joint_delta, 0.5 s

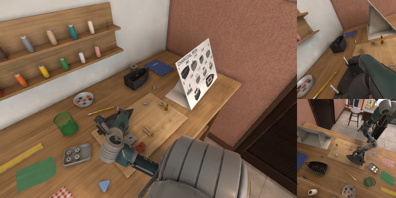R joints -12 16 -2 123 -44 -78 132, 460 -349 104, 83 -21 -51, -25 -97 0, 84, tips 13 0 124, 23 100 125, 6 99 125, -10 43 56, -22 42 51. Torso joints 725. Base. Head -60 45. Camera 93 -75 649, 36 -61 -71, -86 -51 0

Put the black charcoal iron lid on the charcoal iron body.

R505501503517506487482485t505528499i500489502m500486500r500500500l500500500 B500500500
